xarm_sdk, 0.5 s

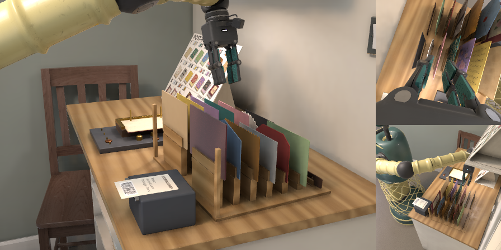R 807 104 223, 10 -33 -94, -97 -25 -1, 32. Base. Camera 505 -993 463, 17 93 -31, 98 -18 0
arm.set_servo_cartesian([807.3, 104.5, 222.7, -179.1, -20.0, -75.9])
arm.set_gripper_position(244)
base.move(0.0, 0.0, 0.0)

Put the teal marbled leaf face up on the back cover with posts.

arm.set_servo_cartesian([759.4, 109.4, 173.5, -179.7, -19.7, -76.3])
arm.set_gripper_position(165)
base.move(0.1, 0.0, 0.0)
